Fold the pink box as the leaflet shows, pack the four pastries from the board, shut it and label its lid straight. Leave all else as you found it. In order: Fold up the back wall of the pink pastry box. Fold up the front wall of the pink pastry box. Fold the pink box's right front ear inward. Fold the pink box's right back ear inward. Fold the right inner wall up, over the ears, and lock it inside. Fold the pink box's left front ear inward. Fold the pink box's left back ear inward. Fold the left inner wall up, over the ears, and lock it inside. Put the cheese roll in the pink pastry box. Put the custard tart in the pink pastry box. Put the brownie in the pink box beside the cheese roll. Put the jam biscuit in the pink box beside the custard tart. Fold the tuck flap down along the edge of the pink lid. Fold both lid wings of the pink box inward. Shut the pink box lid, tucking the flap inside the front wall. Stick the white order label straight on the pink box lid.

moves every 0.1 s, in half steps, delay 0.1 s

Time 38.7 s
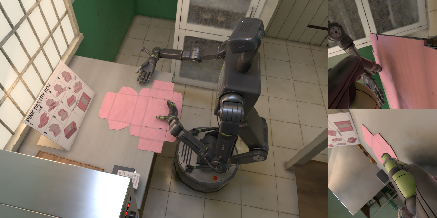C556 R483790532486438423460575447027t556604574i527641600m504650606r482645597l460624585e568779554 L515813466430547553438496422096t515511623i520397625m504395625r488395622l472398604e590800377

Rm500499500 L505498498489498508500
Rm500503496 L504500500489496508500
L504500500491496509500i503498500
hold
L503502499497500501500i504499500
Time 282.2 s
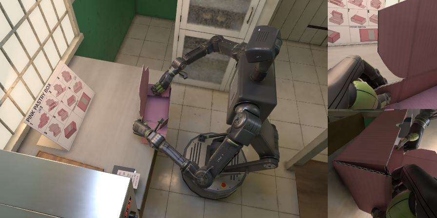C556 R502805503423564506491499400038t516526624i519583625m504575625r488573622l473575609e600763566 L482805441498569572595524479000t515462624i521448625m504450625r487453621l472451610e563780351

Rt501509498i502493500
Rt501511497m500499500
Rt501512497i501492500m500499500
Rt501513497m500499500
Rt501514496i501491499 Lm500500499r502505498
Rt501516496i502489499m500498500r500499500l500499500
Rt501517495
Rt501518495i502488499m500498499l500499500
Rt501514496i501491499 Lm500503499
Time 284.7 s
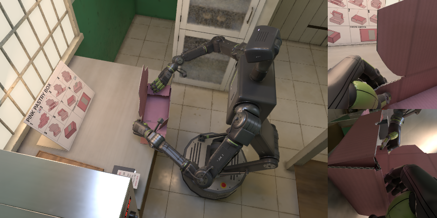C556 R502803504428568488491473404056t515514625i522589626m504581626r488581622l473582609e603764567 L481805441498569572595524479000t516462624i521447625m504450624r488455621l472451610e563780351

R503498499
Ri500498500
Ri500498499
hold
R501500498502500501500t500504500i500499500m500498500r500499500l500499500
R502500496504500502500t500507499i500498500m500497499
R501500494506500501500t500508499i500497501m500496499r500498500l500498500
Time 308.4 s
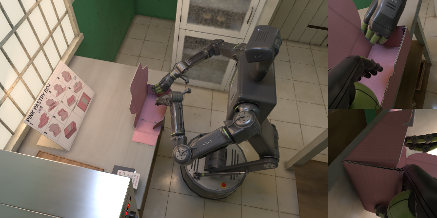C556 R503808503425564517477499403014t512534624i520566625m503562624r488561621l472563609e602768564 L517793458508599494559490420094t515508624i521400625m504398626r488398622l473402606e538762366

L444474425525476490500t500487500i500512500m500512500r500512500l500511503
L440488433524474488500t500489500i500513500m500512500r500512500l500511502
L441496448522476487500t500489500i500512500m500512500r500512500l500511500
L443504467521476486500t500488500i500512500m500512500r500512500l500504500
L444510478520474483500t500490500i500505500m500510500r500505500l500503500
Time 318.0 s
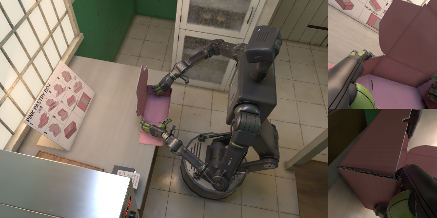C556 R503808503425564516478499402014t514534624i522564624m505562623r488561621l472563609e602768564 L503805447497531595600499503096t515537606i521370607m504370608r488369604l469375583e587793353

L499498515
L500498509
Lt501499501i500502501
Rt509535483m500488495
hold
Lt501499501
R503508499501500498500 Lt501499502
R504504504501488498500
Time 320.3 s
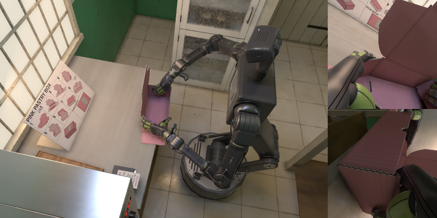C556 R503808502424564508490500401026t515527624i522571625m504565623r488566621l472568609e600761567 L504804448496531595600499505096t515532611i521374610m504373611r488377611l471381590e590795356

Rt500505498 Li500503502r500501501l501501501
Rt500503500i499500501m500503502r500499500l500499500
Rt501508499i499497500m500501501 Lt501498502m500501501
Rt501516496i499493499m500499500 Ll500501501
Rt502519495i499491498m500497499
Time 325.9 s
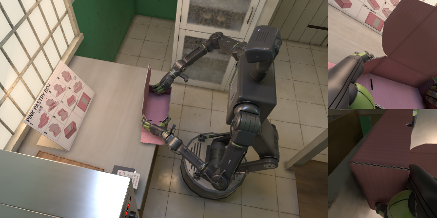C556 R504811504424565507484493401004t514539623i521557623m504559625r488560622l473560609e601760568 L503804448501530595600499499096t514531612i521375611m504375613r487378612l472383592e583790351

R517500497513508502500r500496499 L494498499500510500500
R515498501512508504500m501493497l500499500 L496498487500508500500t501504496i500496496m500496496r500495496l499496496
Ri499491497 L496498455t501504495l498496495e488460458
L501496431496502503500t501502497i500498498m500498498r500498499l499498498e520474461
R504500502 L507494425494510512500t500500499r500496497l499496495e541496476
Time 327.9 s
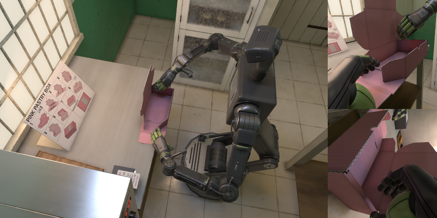C556 R507795499437576515474498403043t515518624i521576625m504576625r487576622l473578609e597759566 L518807414520575563557544430096t515522617i521387620m504387621r487386618l472389598e589779336

R490496454488512478500i500504500 L522502480487522525500t500496503
R490504453487512478500t500494500i500505500m500506500r500506500l500505500 L523502480486522524500t500496502i500504502m500504502r500504502l500504503
R492514458489510481500i500504500m500504500 L529502483485522526500t500494503r500503501
R494526468492508485500t500494500i500505500m500505500r500505500l500505500 L539502489482518522500t500491503i500505502r500504502l500503502
R497544480494504490500i500504500 L557506502478512516500t501498501i501502501m500502501
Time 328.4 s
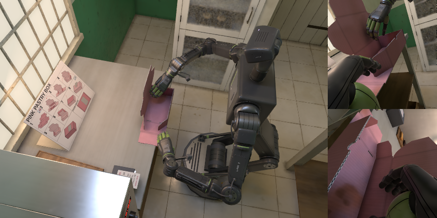C556 R504799487454588513464495407057t515511624i521582626m504583625r487583622l473585609e586764558 L525809409512587548531543415096t515514622i521392623m504391624r487391621l472394601e591775331

R498560490496502496500t500495500i500505500m500505500r500505500l500504500 L572508521475504510500t501496501i500502500m500501500
R501566498l500503499 L583508540474492498500t500488503i500506502m500504501
R501562503t500496500i500504500m500504500r500504500l500503499 L574506544479486492500t500499501i500500501m500501501e508462475
R501550503 L540500527491490495500t500495501i500502501m500502501
R500532500l500501500 L512498508t500506498i500498499m500499500
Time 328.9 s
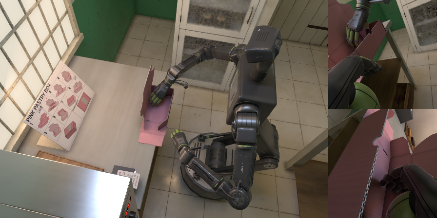C556 R504814486456589511463493407069t513504624i521589626m504589625r487589622l473591608e587770554 L543812416510594531534526410096t515508624i521396625m504394625r487393622l472395602e596766325

Lt500504499
Rt505501501
R502516505t506501501
Rt507502501
Rt508502501l500501500
Rt509502501i502502500
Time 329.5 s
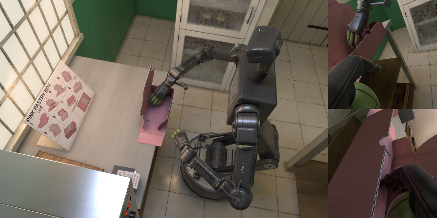C556 R504815486455589512463494407070t511503624i520589625m504589625r487589622l473591609e587771554 L543812416510594532535527410096t515512623i521399626m504393625r487393622l472395602e596766325

Rt510502501 L496500504
hold
Rt511502501l499501500
Rt511502500
Rt512502500
hold
Rt512503501
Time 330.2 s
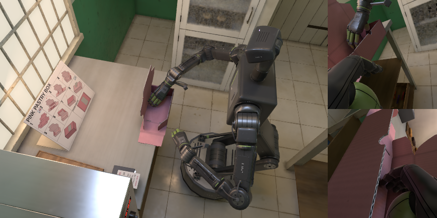C556 R503814486455588512463494407070t512504624i521589625m504589625r487589622l472592608e587770554 L543812416510594532535527410096t515512623i521399626m504393625r487393622l472395602e595766325

Rt513503501
hold
Rt514503500
hold
Rt514503500
Rt515503501
Ri500501500
L498500504
Rt516503500 L476508508498498499500
R504514502 L444520514
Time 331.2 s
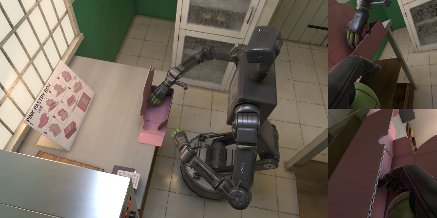C556 R503814486455588513463495407070t513504625i521590625m504589625r487589622l473591608e587770554 L541813416510595531535526410096t515512623i521399626m504393625r487393622l472395602e594768326

L424516522
R504512502i499500500 L418504530497504501500
Rt516504500 L422494534488512505500
Ri500499500 L432488537480520508500
R506514501496502498500 L445484537478526509500
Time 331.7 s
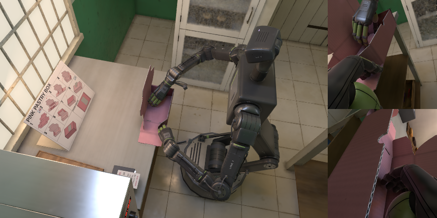C556 R503814486455588513464495407071t515504624i521590625m504589625r487589622l473592608e587770554 L520814424510597523527519406096t515512623i521399626m504393625r487393622l472395602e575778340

L456484534478530512500
Rl498500500 L466486532483532512500
L474488534489534512500m500499500
Rt516504500 L481492542495534513500
L491494549499534511500
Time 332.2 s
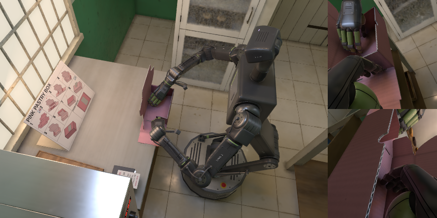C556 R503814486455588513464495407070t515504624i521589625m504589625r487589622l473592608e587770554 L510811433503600507495507400096t515512623i521399626m504394625r487393622l472395602e557778354

L511492544504528506500
Rl498500500 L534488531505516503500i501492498
Rt516505500 L535490515i501491497
Rl498499500 L518494505501502498500i501492497
Rl498500500 Li501495498
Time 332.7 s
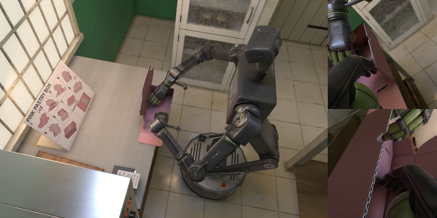C556 R503814486455588513464495407070t515504624i521589625m504589625r487589622l473592608e587770554 L515810440501600509481509402096t515512623i520393624m504393625r487393622l472395602e555779358

R505514503l497500500 Li502497499
Rl497501500 L479498489502500505500
L447500471502500510500i502499500
Rl497500500 L437500443500500509500
Rl497498500 L448502417i500503501
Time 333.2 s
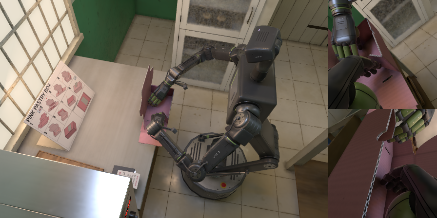C556 R503814486455588513464496407070t515505624i521589625m504589625r487589622l473593608e587770554 L506810433497600509481509402096t515512623i522391623m504393625r487393622l472395602e554777357

Rl497497501 L450500409497500501500i499503501
Rl498493502 L442500415494500499500
Rl498493502 L427500432493500496500
Rl498495501 L414502449492498494500
Rl498496501 L412502475495498493500
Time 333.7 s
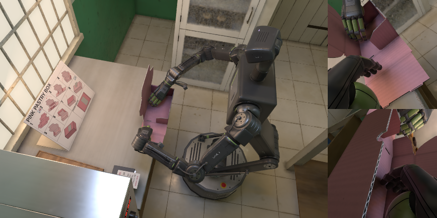C556 R503814486455588513464496407070t515504624i521589625m504589625r487589622l472586609e587770554 L487811412500600505481505402096t515512623i521394624m504393625r487393622l472395602e547770358

L418500499496498494500
Rl498496501 L427502515496496494500
Rl498495501 L447504543495494493500
Rt515505500l498494502 L471504566496492491500
Rl498495501 L511504553
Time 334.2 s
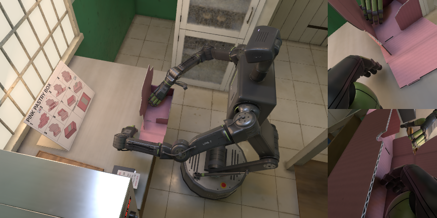C556 R503814486455588513464496407070t515504624i521589625m504589625r487589622l472582610e587770554 L471812419508600503486504401096t515512623i521394624m504393625r487393622l472395602e532759380

Rt514505500 L546502524498496499500
L567502505500500504500
Rl498500500 L574500504503504513500
Rl500501500 L574500513505506521500
Rl499501500 L565496531506506528500i500501500e557534441
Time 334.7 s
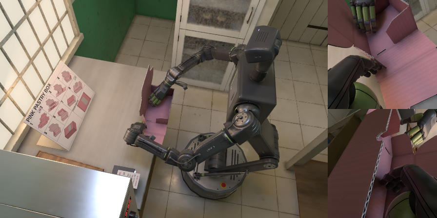C556 R503814486455588513463495407070t515504624i521589625m504589625r487589622l472578611e587770554 L487813423499600504485504401096t515512623i520394624m504393625r487393622l472395602e545772364

R506514501t513505500l501501500 L555492550510506530500e544526462
Rl500501500 L548490569511504523500
L535490576510502516500
Rl501509499 L512490569508502511500
Rl500510498 L493490553l500499500
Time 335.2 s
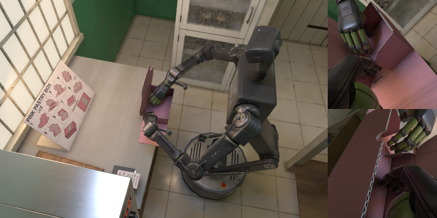C556 R503814486455588514463496407070t515505624i521589625m504589625r487589622l473582611e587770554 L496811440480597512481508402096t515512623i521395624m504393625r487393622l473397603e552778362

Rt512504500l500509498 L491492527502500501500
Rl500502499 L498496508l499499499
Rl499502500 Ll498498499
Rl499503499 L501498485
Rl499501500 L499496444l498497498
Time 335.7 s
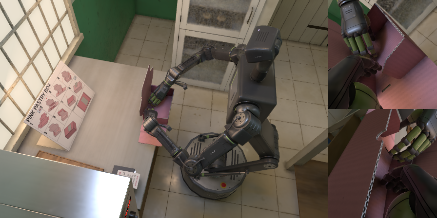C556 R503814486455588513463495407069t515505624i521589625m504589625r487589622l473590609e587770554 L495810443479597513481509402096t515512623i521395624m504393625r487393622l472396602e551778364

Rt511504501 L498494407502498501500l498498499
Rl499500500 L502492395504496500500
Rt511503501l499502499 L515494404509492496500l500499499
Rl499502499 L543500432516482495500l501500500
L568506458522474493500
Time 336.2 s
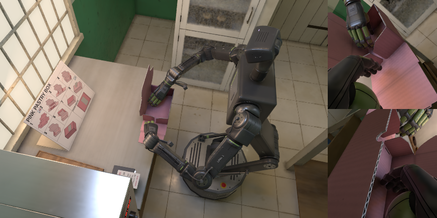C556 R503814486455588513463495407070t515504625i521589625m504589625r487589622l473591608e587770554 L499809419480596519489517402096t515512623i521395624m504393625r487393622l471395602e564775345

Rl498503499 L579508468524472492500
Rt511504500 L579508473526472493500
Rl498503499 L581508474526472493500
L578512475524474492500
L570516477524474497500
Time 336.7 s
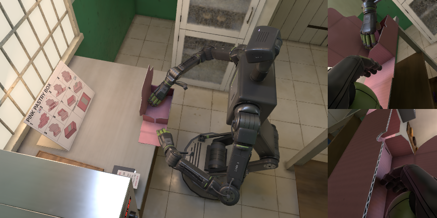C556 R503814486455588513463495407070t514504624i521590625m504589625r487589622l472594607e587770554 L521811412479591536516540410096t515512623i521395624m504393625r487393622l472395602e592772329

L560522479524472501500
Rl499500500 L548528481522472505500
Rl499499500 L537534485521472508500
Rl499498501 L527538487519472512500
Rl500492502 L521540490520472514500
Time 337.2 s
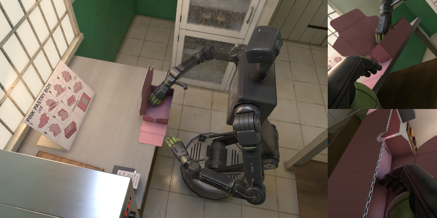C556 R503814486455588513463495407070t514504624i521589625m504589625r487589622l472594607e587770554 L532818407462579548534560428096t515512623i521395624m504393625r487393622l472395602e624780338

Rl501491503 L520540492519472516500
Rl500495501 L516534495515474514500
Rl500502500 L508518497507486508500
Rl500505499
Rl500504499 L497500501500500500500
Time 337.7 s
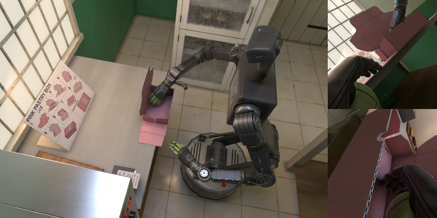C556 R503814486455588513463495407069t514505624i521589625m504589625r487589622l472590609e587770554 L534825405446569548539571441096t515512623i521395624m504393625r487393622l472395602e638788357

Rl500502499
hold
L496512503
L488550505
L470572510
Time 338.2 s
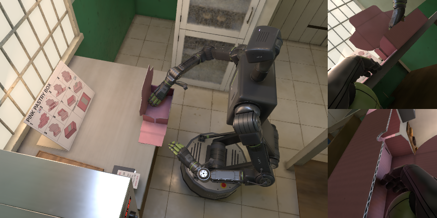C556 R503814486455588513463495407069t514505624i521589625m504589625r487589622l472591608e587770554 L533830405446569548539571442096t515512623i521395624m504393625r487393622l472395602e636790360

L436548515e434536516
Rt511503501 L420508516e427524494
L441470510e455504477
L473446504t500498501i500501501m500502500r500502500l500502501e485490468
Rt511503500 L491436504499500502500e498482463
